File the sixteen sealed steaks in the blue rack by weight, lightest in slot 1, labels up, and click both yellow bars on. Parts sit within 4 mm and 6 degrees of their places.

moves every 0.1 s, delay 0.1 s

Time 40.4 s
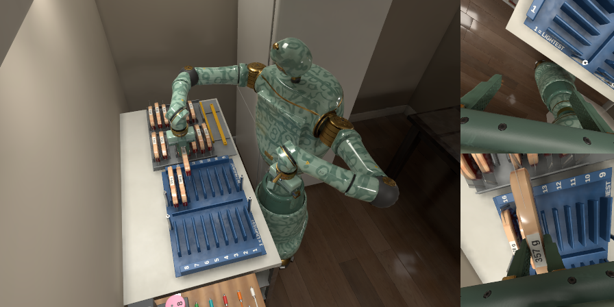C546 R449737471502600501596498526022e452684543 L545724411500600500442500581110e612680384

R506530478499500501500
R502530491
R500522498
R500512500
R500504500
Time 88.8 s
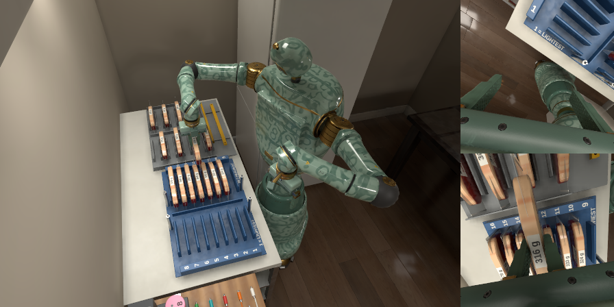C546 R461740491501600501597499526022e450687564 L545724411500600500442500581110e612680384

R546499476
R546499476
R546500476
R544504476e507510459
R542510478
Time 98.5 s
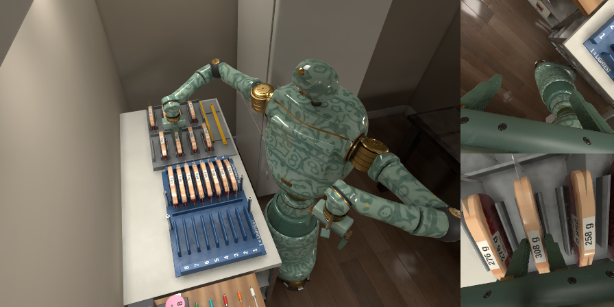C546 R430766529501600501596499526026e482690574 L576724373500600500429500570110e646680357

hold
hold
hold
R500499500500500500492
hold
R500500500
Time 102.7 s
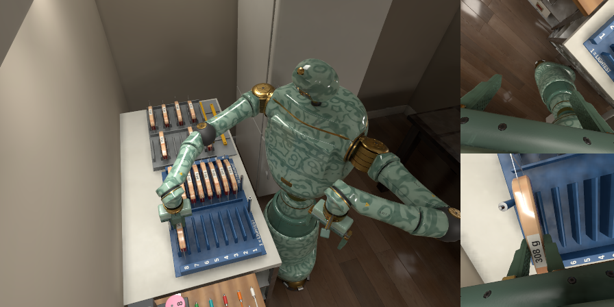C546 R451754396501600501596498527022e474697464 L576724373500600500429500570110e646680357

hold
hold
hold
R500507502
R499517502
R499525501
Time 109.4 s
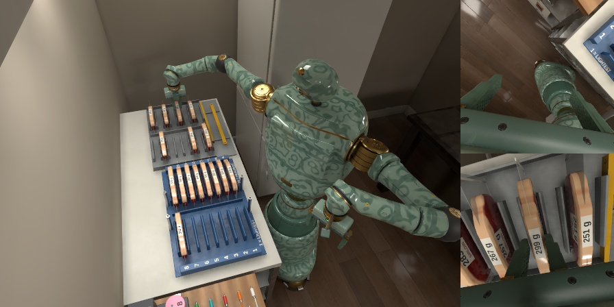C546 R423764590501600500596499527026e491687580 L576724373500600500429500570110e646680357

R500509500
hold
hold
R501500500500500500492
hold
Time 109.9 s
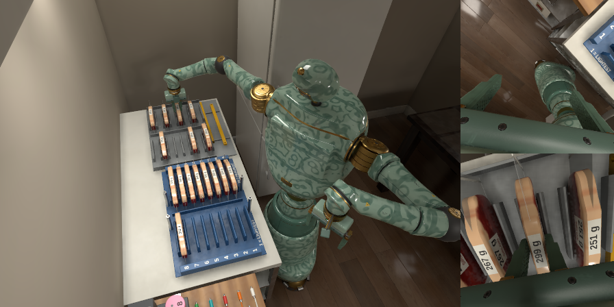C546 R423767590501600501596499527026e490689579 L576724373500600500429500570110e647680357

hold
R500500500
R500498500500500500495
R500492500
R500482500
R501467500
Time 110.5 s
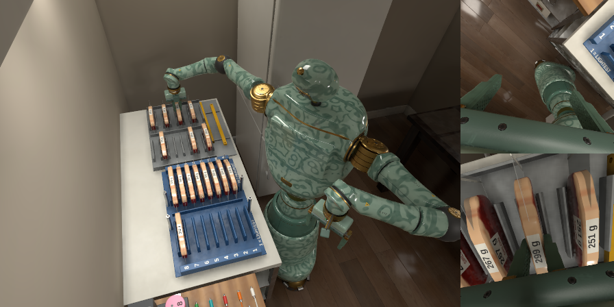C546 R423765590501600501596499527022e491688580 L576724373500600500429500570110e646680357

R501454500
R501449499
R501452495e507487502
R503461482
R506471468
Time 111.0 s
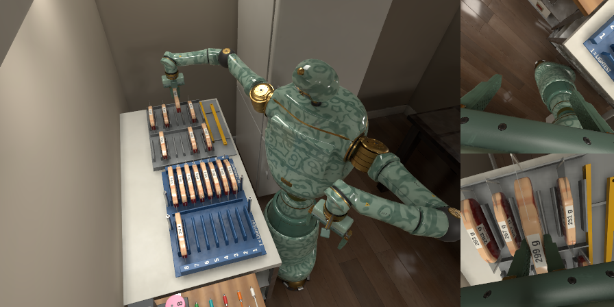C546 R423741588500600501596499527022e495681581 L576724373500600500429500570110e646680357

R508482457
R509492451
R509497448499500500500e501503501
R509499448
R509500448
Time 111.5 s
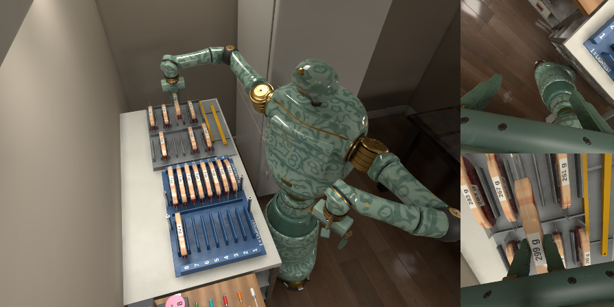C546 R428735563500600501596500527022e498678583 L576724373500600500429500570110e646680357

R509500447
R510499446
R510499447e482510491
R509499448
R508499448
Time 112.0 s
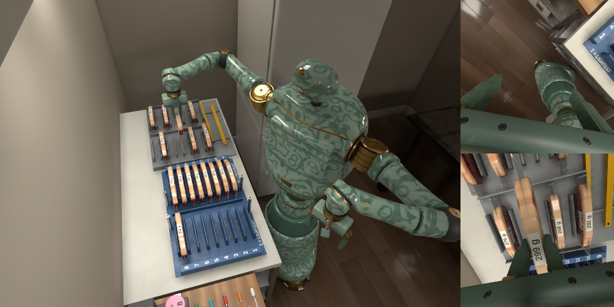C546 R434735534500600501596499527022e491681579 L576724373500600500429500570110e646680357

R509500447
R509500448
R509499449
R509499448
R509499448
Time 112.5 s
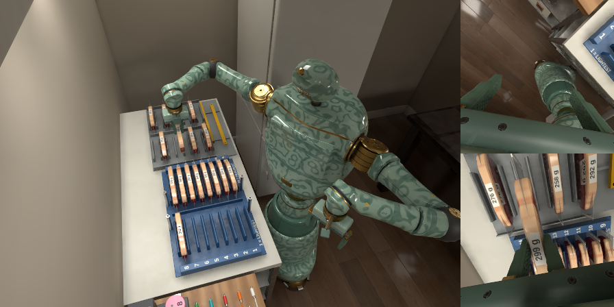C546 R439735505501600501596499527022e477687568 L576724373500600500429500570110e646680357

R509499449
R509499448
R509499448499501500500e477511459
R509499448e479506455
R509498449e482506454
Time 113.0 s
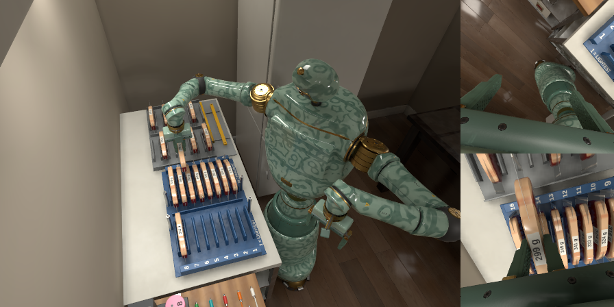C546 R444736476501600501597499526022e463695547 L576724373500600500429500570110e646680357

R509499449
R509499448
R510499449
R510499449
R509499449e499496451
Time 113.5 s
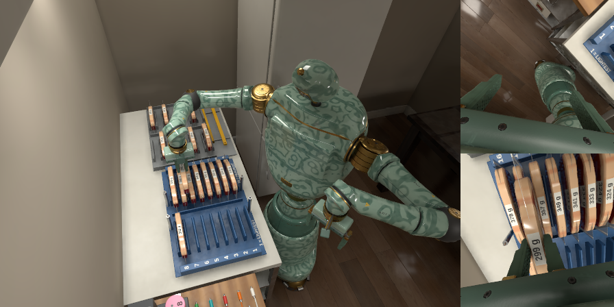C546 R450736448501600501597499526022e456698520 L576724373500600500429501570110e646680357

R508498449e502494451
R509498449e506495451
R509499449e509491451
R508500449e513491451
R509503450e517495451
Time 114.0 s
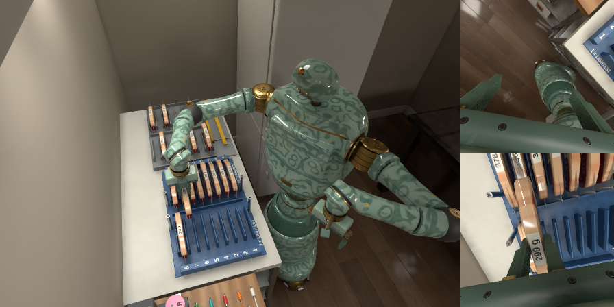C546 R456736419501600501597499526022e459694492 L576724373500600500429500570110e646680357

R508510455
R506520462
R503529477
R500534490
R499528498
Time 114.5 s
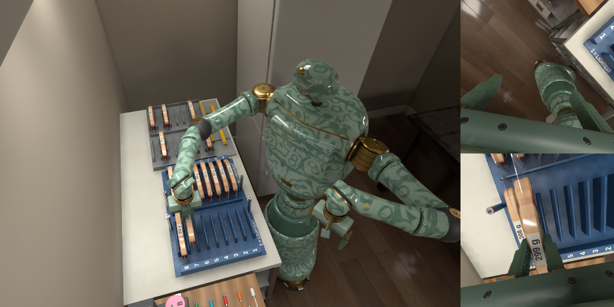C546 R460747399501600501597499526022e469696471 L576724372500600500429500570110e646680357

R499518501
R500507501
R500501501
hold
hold
hold
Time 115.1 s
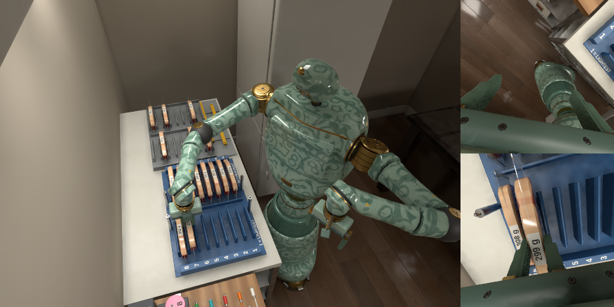C546 R459754399501600500597499526022e470702470 L576724373500600500429500570110e647680357

R501507501
R501516501
R500523501
R500525501
R500520501
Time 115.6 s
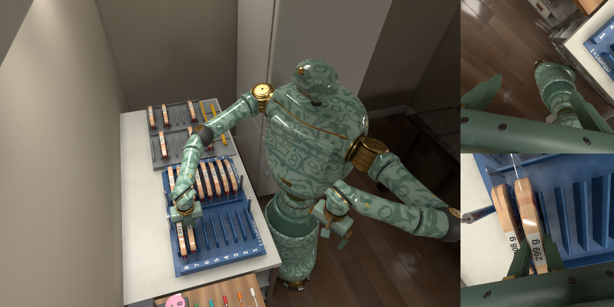C546 R459763399501600501597499526022e471705470 L576724373500600500429500570110e647680357

R500511500
R501504501
R501500501
hold
hold
R500501501500500500510
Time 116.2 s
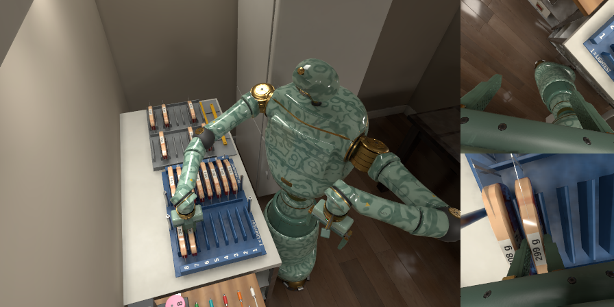C546 R460767399501600500597499526022e471709470 L576724373500600500429500570110e647680357

R500501500500500500504
hold
hold
R500495501
R500487501
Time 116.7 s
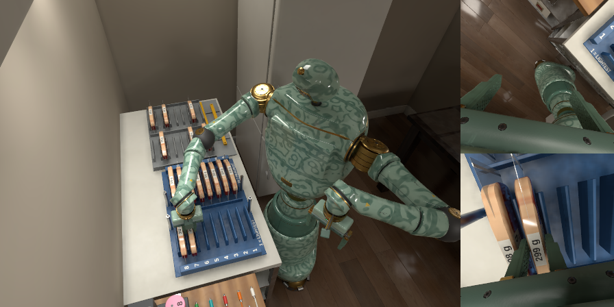C546 R460767399501600500597499526026e472709470 L576724373500600500429500570110e647680357

R500476502
R501465504
R501463513
R501470528
R502481540
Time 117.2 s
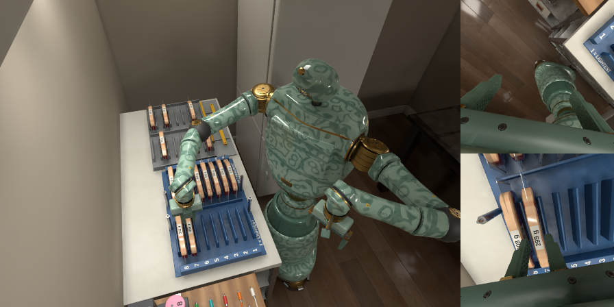C546 R460752403500600500597500526026e467701474 L576724372500600500429500570110e647680357

R502490548
R502496552
R503499553
R503500553
R503501553
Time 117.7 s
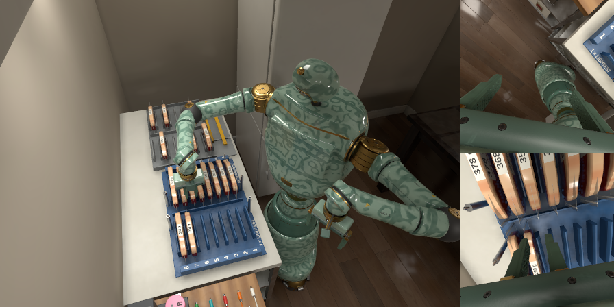C546 R460747430500600500597500526026e457700499 L576724373500600500429500570110e647680357

R502501553
R502500552
R503500553
R503500553
R504500553501499499500
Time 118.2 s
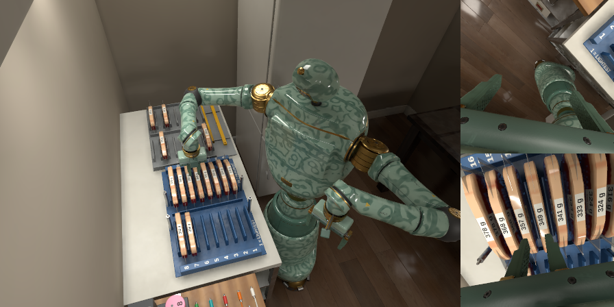C546 R461747459500600500597500526026e457699528 L576724373500600500429500570110e647680357

R504500552
R503500552
R503500552
R504500553
R504499552
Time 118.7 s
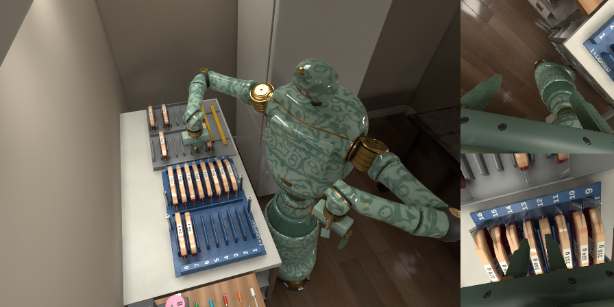C546 R462747487501600500596499527026e468693557 L576724373500600500429500570110e647680357

R504499552
R504500551
R504500551
R505499551e547484526
R507501551e549488523
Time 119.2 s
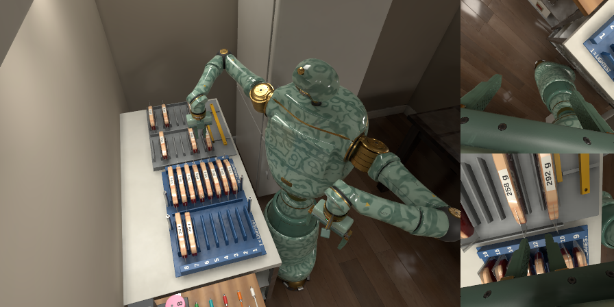C546 R463747516501600500596499527026e491681579 L576724373500600500429500570110e647680357

R509504549
R509511541
R507521528
R503524516
R501520507
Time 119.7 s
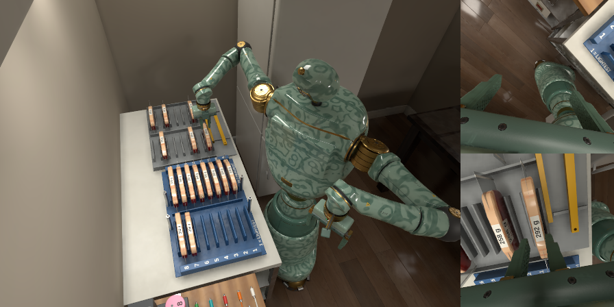C546 R467754538501600500596499527026e512675588 L577724373500600500429500570110e647680357

R500511502
hold
R501500500
hold
R500500500
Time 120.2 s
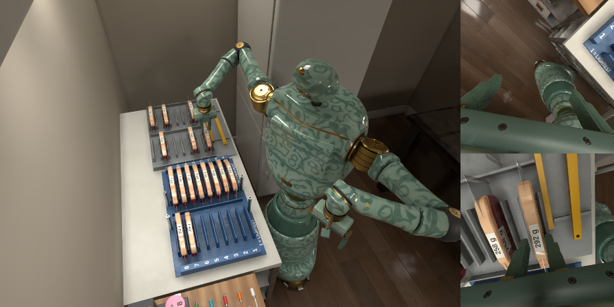C546 R467758539501600500596499527026e512676588 L576724373500600500429500570110e646680357

hold
R500501500e500504501
R500505500
R500511500
R500516500
R500519500
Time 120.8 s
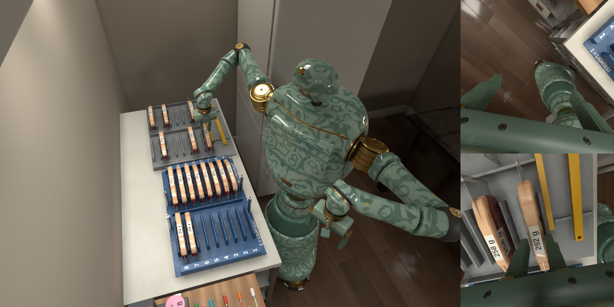C546 R467761539501600500596499527026e511677588 L576724373500600500429500570110e647680357

R500516500
R500510500
hold
hold
R500500500500500500492
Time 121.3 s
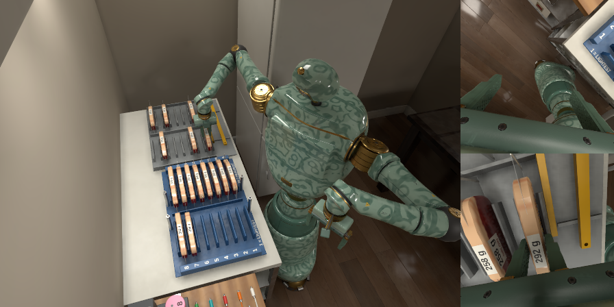C546 R467768539501600501596499526026e508679587 L576724373500600500429500570110e647680357

hold
hold
hold
R500498501500500500495
R500492501
R500482500e508497502
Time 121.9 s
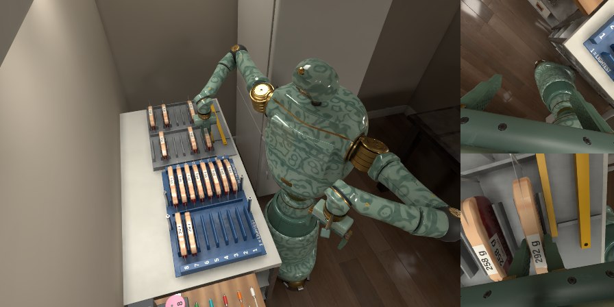C546 R467767539501600501596499526022e508679587 L576724373500600500429500570110e647680357

R501467500e514494503
R501454500e517489502
R500449498e514487501
R499451494e507488499
R496462482e490494496
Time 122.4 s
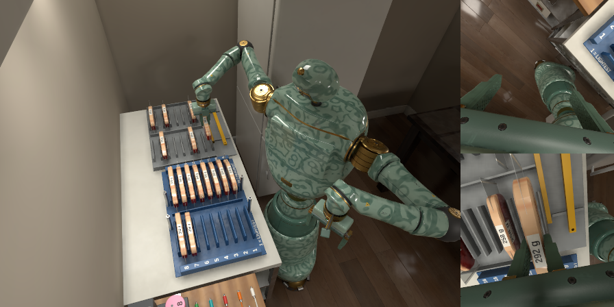C546 R466746538501600500596499526022e515675588 L576724373500600500429500570110e646680357

R492474468e472501493
R490485457e457508488
R492494450
R495499447
R498499447
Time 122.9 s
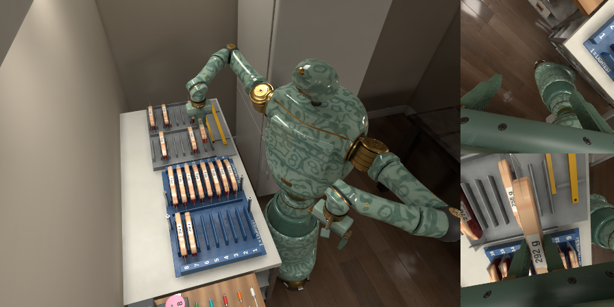C546 R463736517501600501596499526022e498676582 L576724373500600500429500570110e646680357

R499499447
R500499448
R501499447
R501499447
R501500447
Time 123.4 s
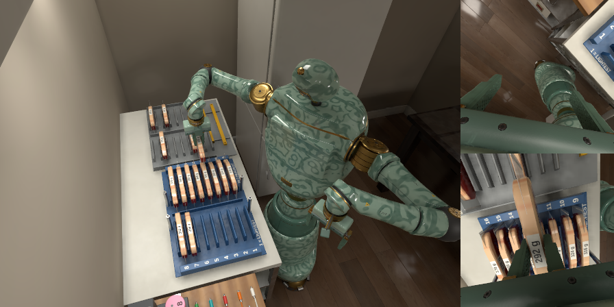C546 R463736487501600501596498526022e471690561 L576724373500600500429501570110e646680357

R502500447e473517446
R502499447
R502498447
R502499448
R502499448e493499448
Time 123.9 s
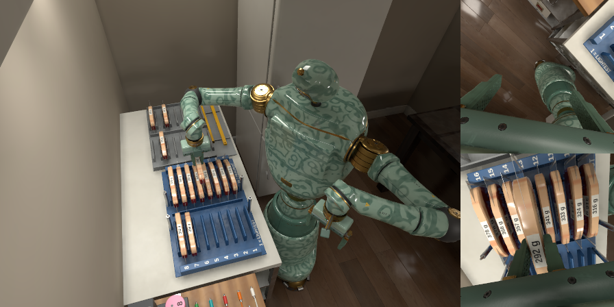C546 R465737458501600501596498526022e457700530 L576724373500600500429501570110e646680357

R502499448e496495450
R503499447
R503499448e503493451
R502499448e507491452
R502500448
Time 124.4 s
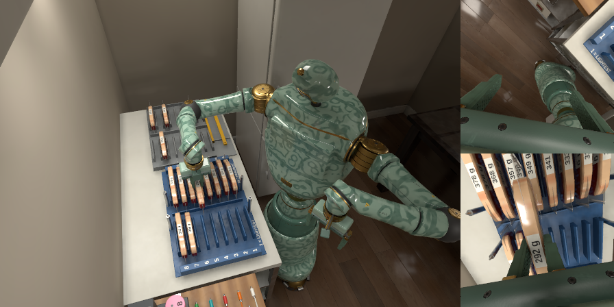C546 R467737429502600501596498526022e457698501 L576724373500600500429501570110e646680357

R502502448
R502509453
R502518459
R501528474
R500533489
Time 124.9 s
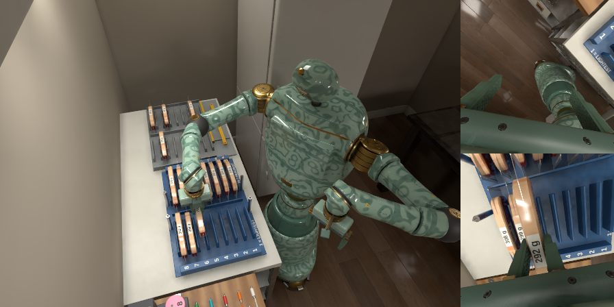C546 R469743403501600501596498526022e466697475 L576724373500600500429500570110e646680357

R499528497e502513500
R498518500e500506503
R499507501
hold
hold
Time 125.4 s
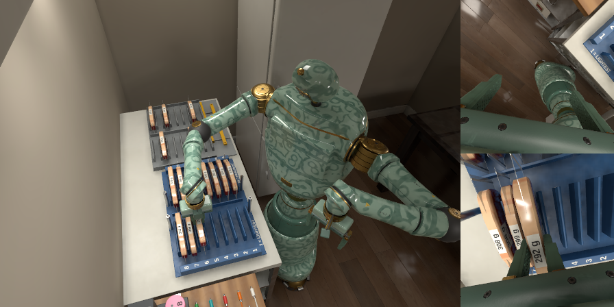C546 R469754401501600501596499526022e468703473 L576724373500600500429500570110e646680357

hold
R500499501
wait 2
R500499501
hold
R501499501
hold
R500500501
R500507501
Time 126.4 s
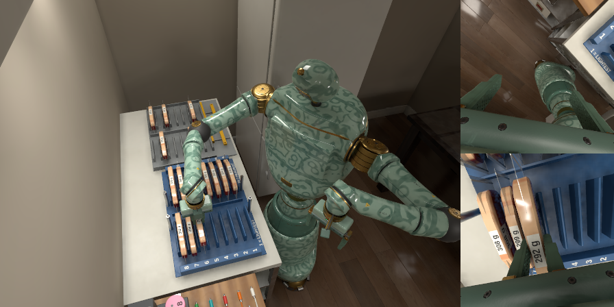C546 R469755402501600501596499527022e468703474 L576724373500600500429500570110e646680357

R501516500500501500500
R501524500
R500528500
R500522501
R500513501
